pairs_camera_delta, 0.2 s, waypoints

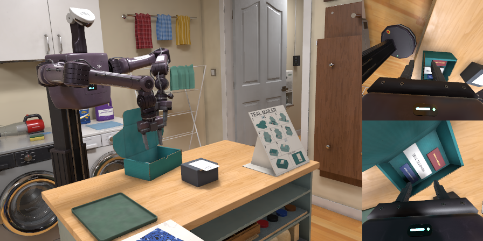R -125 110 1403, 13 95 30, 88 -25 41, 58. L -108 16 1610, -3 100 9, 79 8 -60, 44. Base. Camera 1366, -5 -98 -20

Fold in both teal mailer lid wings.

R: position x=-37 y=-2 z=-41 rotation rx=+2.2 ry=+13.7 rz=+4.9 | L: position x=+0 y=+0 z=-1 | base forward=+0 left=+0 turn_left=+0.0
